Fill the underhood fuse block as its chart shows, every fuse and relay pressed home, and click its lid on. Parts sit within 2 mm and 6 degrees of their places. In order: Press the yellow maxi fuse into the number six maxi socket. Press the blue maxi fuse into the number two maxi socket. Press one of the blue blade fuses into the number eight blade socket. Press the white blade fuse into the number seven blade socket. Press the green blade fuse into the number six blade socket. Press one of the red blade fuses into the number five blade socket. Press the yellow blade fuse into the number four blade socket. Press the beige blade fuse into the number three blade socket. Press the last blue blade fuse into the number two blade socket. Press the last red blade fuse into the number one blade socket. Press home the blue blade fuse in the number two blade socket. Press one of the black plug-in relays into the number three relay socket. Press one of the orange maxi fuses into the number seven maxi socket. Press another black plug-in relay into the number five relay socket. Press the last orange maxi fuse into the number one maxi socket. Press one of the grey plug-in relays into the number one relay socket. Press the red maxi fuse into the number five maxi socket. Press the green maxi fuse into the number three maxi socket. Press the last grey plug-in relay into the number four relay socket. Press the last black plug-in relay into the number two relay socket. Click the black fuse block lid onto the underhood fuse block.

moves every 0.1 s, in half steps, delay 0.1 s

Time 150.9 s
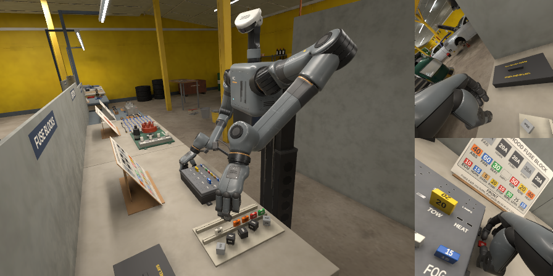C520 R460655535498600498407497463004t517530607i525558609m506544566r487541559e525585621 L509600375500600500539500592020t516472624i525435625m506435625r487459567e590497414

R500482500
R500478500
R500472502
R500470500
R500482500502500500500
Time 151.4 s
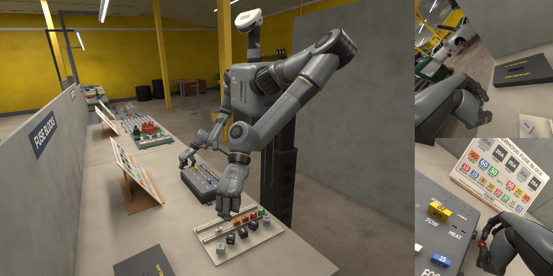C520 R460649535498600498407497463004t517530607i525558609m506544566r487541559e525584623 L509600375500600500539500592020t516472624i525435625m506435625r487459567e590497414

hold
hold
R499500512500502500500
R499498524500506500500
R499498524500516500500
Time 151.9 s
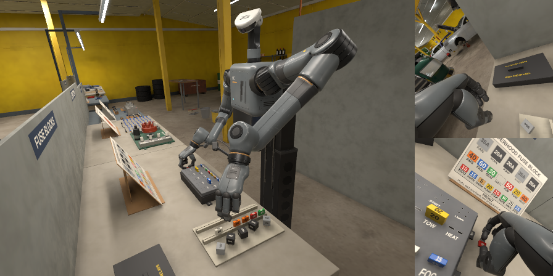C520 R460648536498600499407497463004t517530607i525558609m506544566r487541559e525584624 L509601375500600500539500592020t516472624i525435625m506435625r487459567e590497414

R498500518500526500500
R498500514500532500500e522514481
R499500512500534500500e520514480
R499500512500532500500
R498500514500532500500
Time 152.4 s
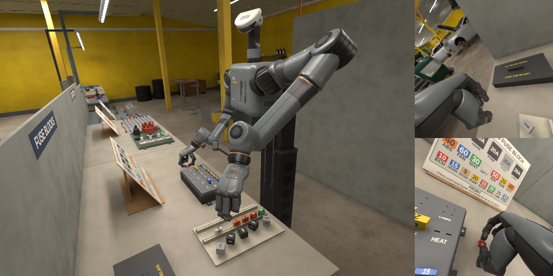C520 R459647541497600499401497489004t517530607i525558609m506544566r487541559e530586621 L509600375500600500539500592020t516472624i525435625m506435625r487459567e590497414

R500500514500532500500
R500500514500534500500
R500500514500534500500
R499500512502532500500
R500502514502532500500
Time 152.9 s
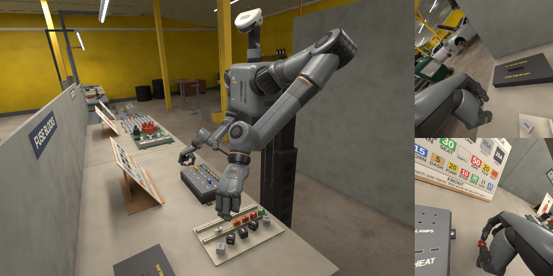C520 R459647545497600499402497520004t517530607i525558609m506544566r487541559e536590614 L509600375500600500539500592020t516472624i525435625m506435625r487459567e590497414

R498502514500532500500
R498502514500532500500e505510473
R499502512500532500500e501510472
R499504512500532500500
R499506512502532500500 L500500500
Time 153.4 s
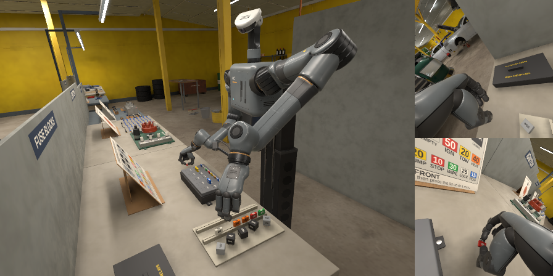C520 R458648548497600500412497548004t517530607i525558609m506544566r487541559e538593606 L509600375500600500539500592020t516472624i525435625m506435625r487459567e590497414

R499506512502532498500
R499508510500532500500
R499510508500532500500
R499512506500530500500e485504478
R500518504500520500500e473500497
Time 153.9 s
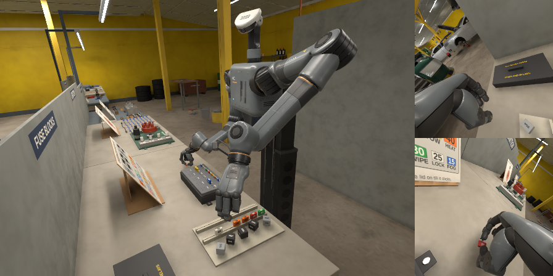C520 R458650551498600501431497572004t517530607i525558609m506544566r487541559e540595597 L510600375500600500539500592020t516472624i525435625m506435625r487459567e590497414

R498524502500510500500e480500504
R498518502
hold
hold
hold
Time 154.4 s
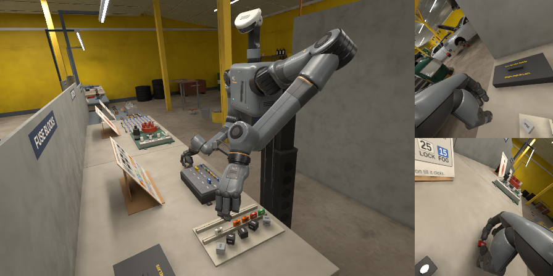C520 R458654552498600502436497577004t517530607i525558609m506544566r487541559e536595597 L509600375500600500539500592020t516472624i525435625m506435625r487459567e590497414

hold
R500504500
R500506500
R500508500
R500508500
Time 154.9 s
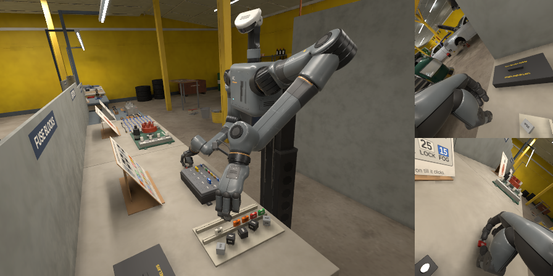C520 R458655552498600502436497577004t517530607i525558609m506544566r487541559e536595597 L509600375500600500539500592020t516472624i525435625m506435625r487459567e590497414

R500506500
R500506500
R500506500
R500506500
R500500500
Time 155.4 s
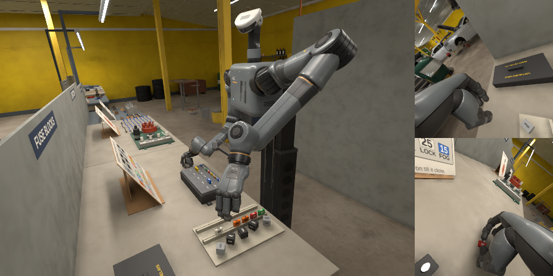C520 R458656552497600502436497577004t517530607i525558609m506544566r487541559e536595596 L510600375500600500539500592020t516472624i525435625m506435625r487459567e590497414

hold
hold
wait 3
Rt501501500i500497499
Rt499500500i500499500
Rt500499500i500501500
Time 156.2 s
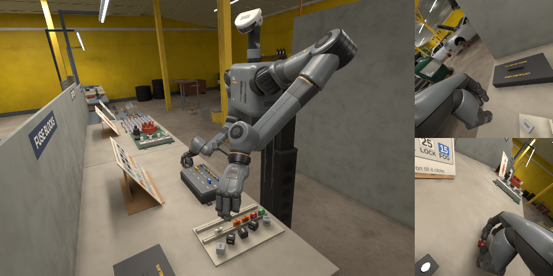C520 R458656552498600502436497577004t517530607i525558609m506544566r487541559e536595596 L510600375500600500539500592020t516472624i525435625m506435625r487459567e590497414

Rt500498500i500502500
Rt500497500i500503500
Rt500497500i500504500
Rt500492500i501510500m500500503r500499503
Rt500491501i501512499m500500506r500499505
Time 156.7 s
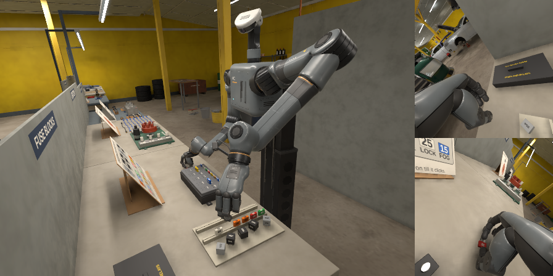C520 R458656552498600502436497577009t517527607i525561609m506544566r487541559e536595596 L509601375500600500539500592020t516472624i525435625m506435625r487459567e590497414

Rt500495500m500500506r500499506
Ri500504500m500500505
Rm500500503r500500503
Rm500500502
hold
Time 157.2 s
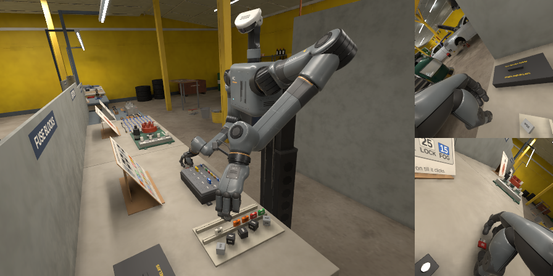C520 R458656552498600502436497577021t517520607i526572609m506544574r487540566e536595596 L509600375500600500539500592020t516472624i525435625m506435625r487459567e590497414

Rm500500501
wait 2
R502490498
R502480496
R503474490
R502470484
R502470480
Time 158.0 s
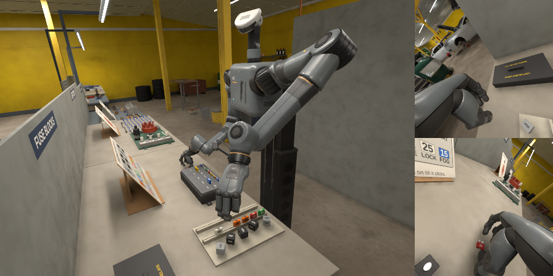C520 R458653551498600502436497577021t517520607i526572609m506544575r487540566e536595596 L509600375500600500539500592020t516472624i525435625m506435625r487459567e590497414

R502474484
R503486490
hold
R500500500
hold
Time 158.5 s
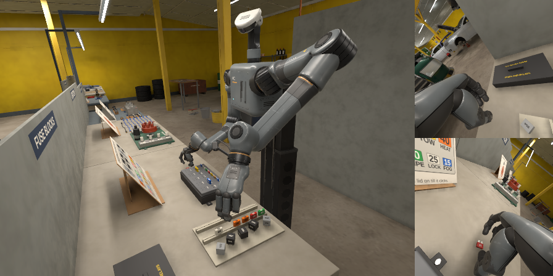C520 R459647547498600502436497577021t517520607i526572609m506544575r487540566e536595594 L509601375500600500539500592020t516472624i525435625m506435625r487459567e590497414

R500498502t500502500i500497500
R502490504500498500500t501503500i500496499
R507482505502496500500t501513497i499488495m500500498r500500498
R506486503506486501500t500501500i500498500m500501500r500500501
R504494502510474501500t500509498i499492497m500500498r500500499
R502498500512470501500t499495502i500506503m500500501r500500501
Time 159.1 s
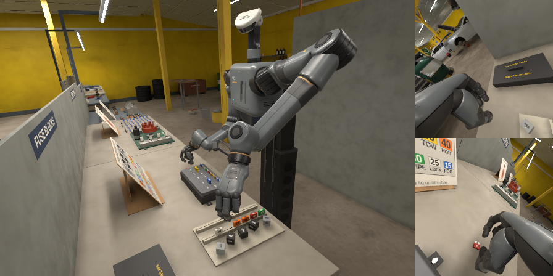C520 R460645548497600504432495573009t518528606i526563606m506544574r487540566e537595595 L509601375500600500539500592020t516472624i525435625m506435625r487459567e590497414

R502498500512470501500t500496501e488492534
R502500500512468503500
R504500502510468503500
R504500502510470501500
R504500502510470501500
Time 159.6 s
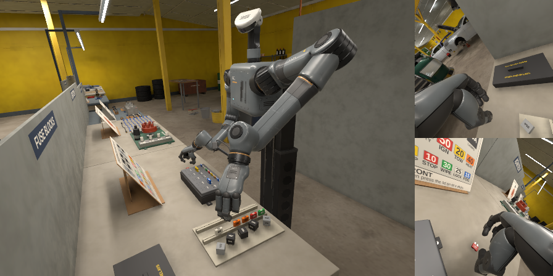C520 R460644548493599513414487550016t517524608i526569609m506544575r487540566e534593604 L509601375500600500539500592020t516472624i525435625m506435625r487459567e590497414

R504500500512470503500
R504500500512470503500
R504500502510470501500
R504502502510468501500e484486536
R504500502510468503500
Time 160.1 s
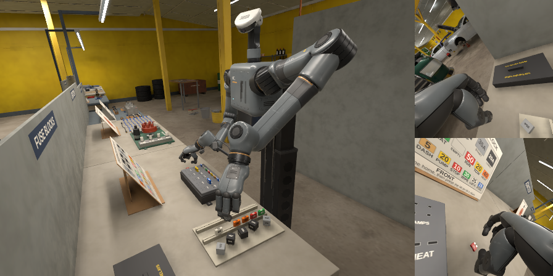C520 R461644548488597521405483525017t517523608i526569609m506544575r487540567e532590612 L509601375500600500539500592020t516472624i525435625m506435625r487459567e590497414

R504500502510470503500
R504500502512470501500
R504500502512470501500
R504500500510470501500
R504502502510470503500
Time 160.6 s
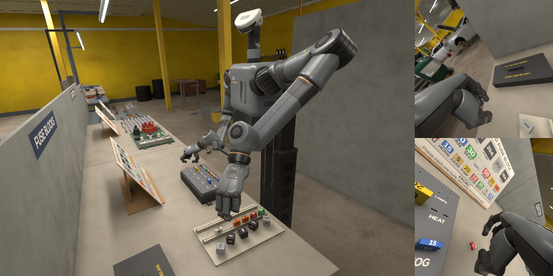C520 R462644549479594527402481491017t517523608i526569609m506544575r487540567e528586621 L509600375500600500539500592020t516472624i525435625m506435625r487459567e590497414

R504502502510468503500e479476529
R504502502510468501500
R502502502512470501500
R504502502512470501500
R504502502510470503500
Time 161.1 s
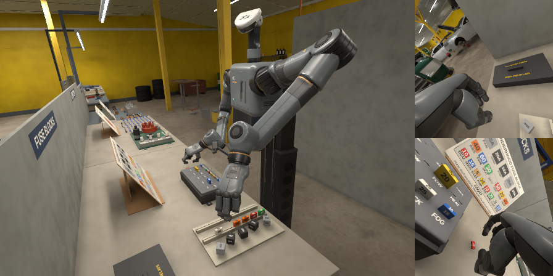C520 R463645549470591529408481464017t517523608i526569609m506544575r487540567e523580628 L509600375500600500539500592020t516472624i525435625m506435625r487459567e590497414

R504502504510470503500
R504502502510470501500
R504504502510470501500
R502514502508480501500
R504522504504490500500e490496503
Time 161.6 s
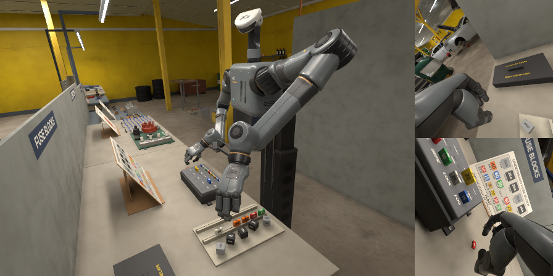C520 R464645550460587528424486436017t517523608i526569609m506544575r487540567e519574634 L510600375500600500539500592020t516472624i525435625m506435625r487459567e590497414

R504516502
hold
hold
R490502501
R480504502
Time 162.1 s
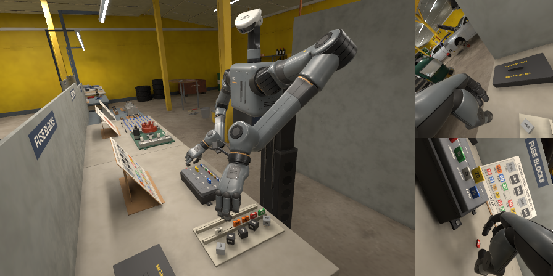C520 R464648550459587528427487433017t517523608i526569609m506544575r487540567e518574634 L510600375500600500539500592020t516472624i525435625m506435625r487459567e590497414

R474508503
R472510503500498500500
R476512503
R482514502
R490514501
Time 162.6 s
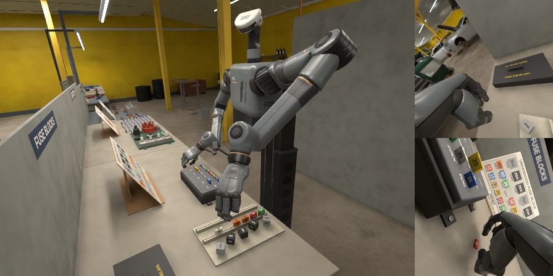C520 R458651551458587528428487432017t517523608i526569609m506544575r487540567e516574633 L509601375500600500539500592020t516472624i525435625m506435625r487459567e590497414

R496514498
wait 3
R500500502
hold
hold
R500502500
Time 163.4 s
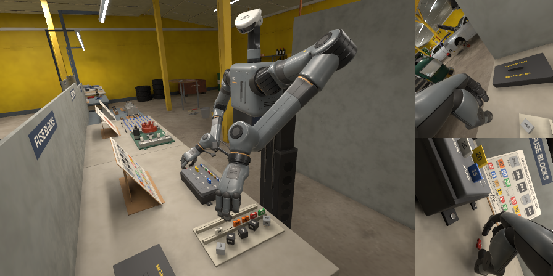C520 R456653551458587528428487432017t517523608i526569609m506544575r487540567e515575632 L509600375500600500539500592020t516472624i525435625m506435625r487459567e590497414

R500504500
R500506500
R500508500
R500508500
R500506500
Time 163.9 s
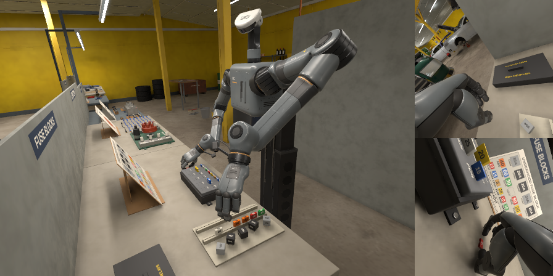C520 R456655551458587528428487432017t517523608i526569609m506544575r487540567e516576631 L509600375500600500539500592020t516472624i525435625m506435625r487459567e590497414

R500500500
hold
hold
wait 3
R502498502
R502498502498498502500
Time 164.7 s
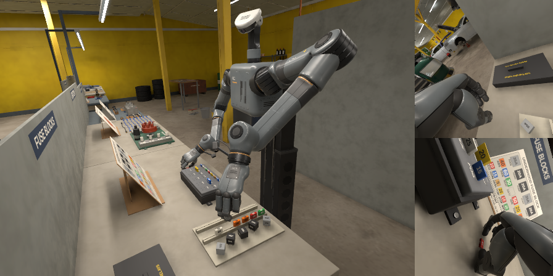C520 R456655551458587528428487432017t517523607i526569609m506544575r487540567e516576631 L510601375500600500539500592020t516472624i525435625m506435625r487459567e590497414

R502500502
R502502502
hold
hold
hold
R500502500
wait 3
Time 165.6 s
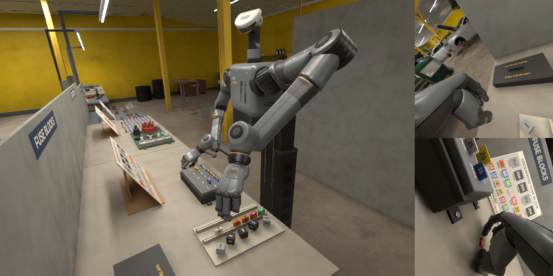C520 R457655551457586527429486431017t517524607i526569609m506544575r487540567e516576632 L510600375500600500539500592020t516472624i525435625m506435625r487459567e590497414

R500502500
hold
Rt501500501
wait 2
Rt501505500i500495500
hold
Ri499495500
Rt500502500i499495500
Rt500501500i499495499
Rt500501500i499495499
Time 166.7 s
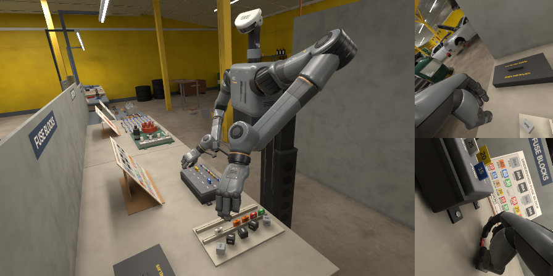C520 R457655551457586527429486431009t517528607i525563609m506544575r487540567e516576632 L510600375500600500539500592020t516472624i525435625m506435625r487459567e590497414

Rt500503500i499495500
Ri499495500
R498502500t501501499i500499499
Rt501503498i500497497m500500497r500500498
Rt501504498r500500497
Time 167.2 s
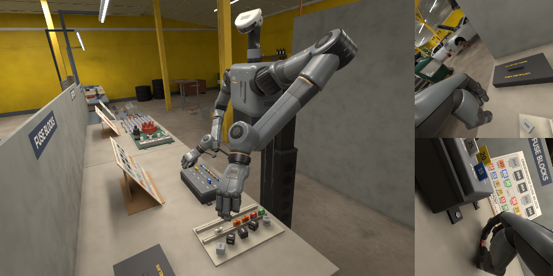C520 R457655551457586527429486431006t517529607i525559609m506544575r487540566e516576632 L510600375500600500539500592020t516472624i525435625m506435625r487459567e590497414

Rt501505499i500495498m500500497
R500502500m500500497r500500497
Rm500500497r500500497
hold
Rm500500497r500500497
hold
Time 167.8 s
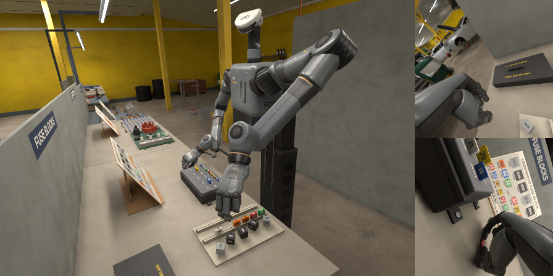C520 R457655551457586527429486432006t517529607i525559609m506544569r487540561e516576631 L510600375500600500539500592020t516472624i525435625m506435625r487459567e590497414

R500500502
R500496502m500500497r500501498
R500490500t501504499
R500484500t501502499i500497498r500501499
R500482500m500500501r500501501
R500480500i500498499m500500503r500500502
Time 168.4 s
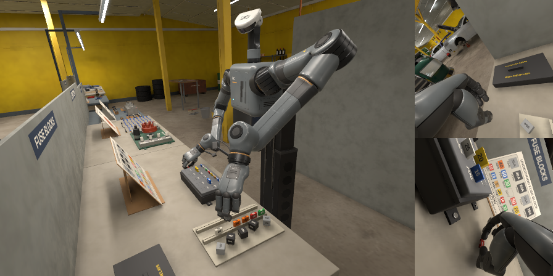C520 R457654551457586526429486431006t517529608i525558609m506544565r487541558e516575632 L509601375500600500539500592020t516472624i525435625m506435625r487459567e590497414

R500476500
R500470500
R500476502
R500488500
R500496500
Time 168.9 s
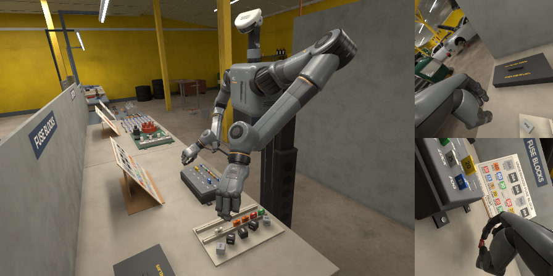C520 R457647551457586526429486431006t517529608i525559609m506544568r487541560e516573635 L509600375500600500539500592020t516472624i525435625m506435625r487459567e590497414

hold
hold
R500486500
R500470500
R500452502498502496500e490478517
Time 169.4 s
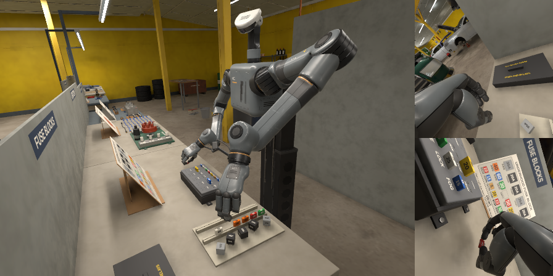C520 R457645551457586527429486432006t517529608i525559609m506544568r487541560e516572635 L509601375500600500539500592020t516472624i525435625m506435625r487459567e590497414

R500438502493502493500
R504424496486502487500
R509416487482504484500
R521420473480504482500
R531432458480504480500e490490503
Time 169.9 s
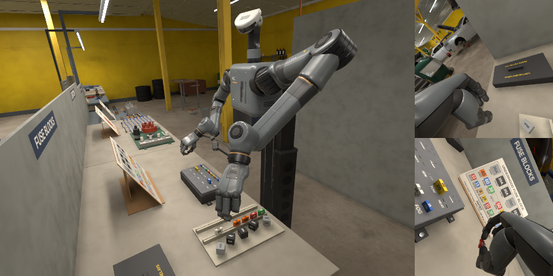C520 R458628550466592519426486434006t518529608i525559609m506544568r487541560e514565641 L509600375500600500539500592020t516472624i525435625m506435625r487459567e590497414

R542454445478506480500e492512487
R547472436478506480500
R549486432478504480500
R550494430480504480500
R552498430480504482500
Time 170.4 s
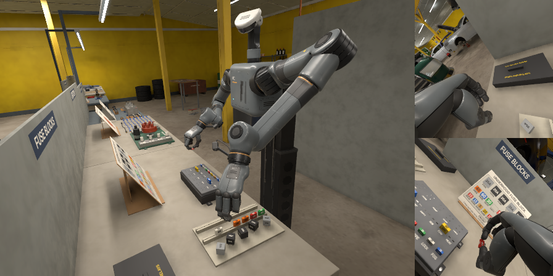C520 R470617534484599501420487441006t518529608i525559609m506544568r487541560e514569637 L509601375500600500539500592020t516472624i525435625m506435625r487459567e590497414

R552500430478504482500e514544460
R551500432478504480500e514540460
R551500432478504480500t500503499i500497499e517538458
R551502432478504480500t499503499e523536457
R552500430478504480500e525534455
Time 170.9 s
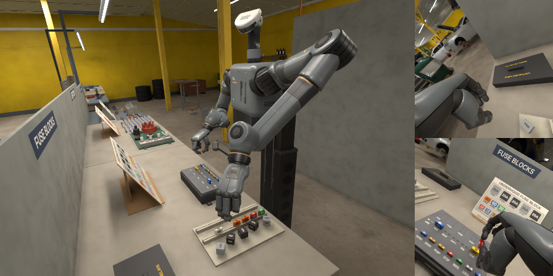C520 R484617515501598481416491447006t517529608i525559609m506544568r487541560e518581625 L509600375500600500539500592020t516472624i525435625m506435625r487459567e590497414

R552500430478504480500t500504499i500496498m500500499r500500499e527532455
R553500432478504480500t501503499i500497498e529530456
R551502432478504480500i500496498r500501499e531526456
R551502432478504480500i500497498m500500499e533522456
R551502432478506480500t500503499e535520456
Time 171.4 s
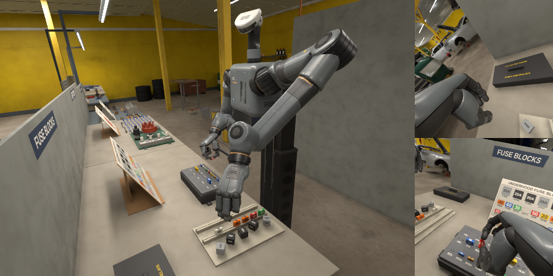C520 R499617495517591462413496452006t517529608i525558609m506544567r487542559e525590613 L510601375500600500539500592020t516472624i525435625m506435625r487459567e590497414

R553502432478506480500t500502499i500498499m500500501r500500501
R552500430478504480500r500499501
R552502430478504480500m500500502r500499502
R551502432478504482500t500503499
R551502432478504480500i500497498e539506457
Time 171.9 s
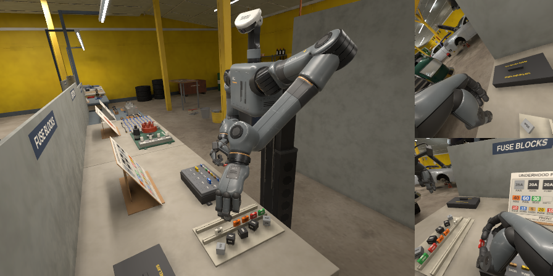C520 R514617475530577444410503456006t517529608i525558609m506544568r487541560e536594600 L509601375500600500539500592020t516472624i525435625m506435625r487459567e590497414

R553502432478504480500t501504498m500500499r500500499e539504455
R553504432478506480500i500496498m500500498r500501498e545500453
R551504432478506482500t501505498m500500497r500501497
R551502434480504482500m500500497
R544502445482504484500r500501498
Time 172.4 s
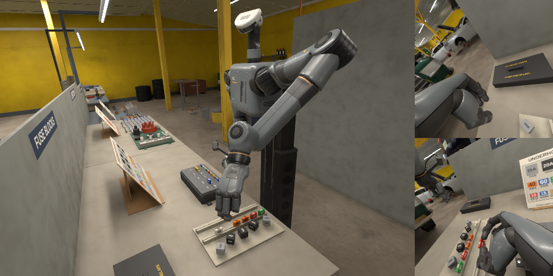C520 R528617456539557428409510459006t517529608i525559609m506544566r487542559e548595588 L509600375500600500539500592020t516472624i525435625m506435625r487459567e590497414

R533502456486504487500m500501498e524494467
R524502467491502493500e497500476
R519500474494500497500t501503499i500497499e488502481
R511500487t500502499i500498499m500499502r500499501e493500489
Rm500499503r500499503
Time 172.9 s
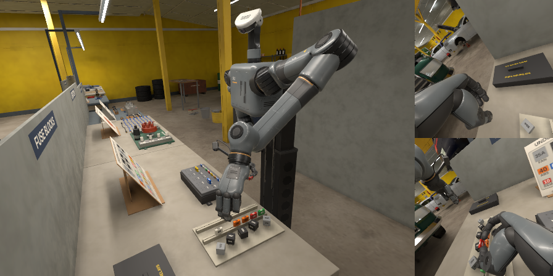C520 R538617444543545422410515459006t517529608i525559609m506545563r486543557e552594579 L510601375500600500539500592020t516472624i525435625m506435625r487459567e590497414

Rm500499504r500499503
hold
hold
R498508500e498510500 L500508500e500510500
R498524500e498524500 L500524500e500524500
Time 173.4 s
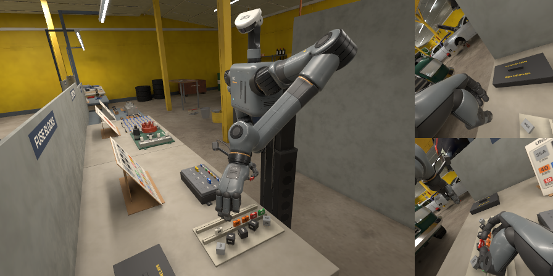C520 R538617443543545421410515459006t517529608i525559609m506544568r487542560e552594578 L510600375500600500539500592020t516472624i525435625m506435625r487459567e590497414

R500540500e500536500 L500538500e500538500
R500550500e504540500 L500550500e496544498
R500550500e504542500 L500552500e496544496
R500544500e502542500 L500544500e498542500
R500542500e500542500 L500540500e502542500
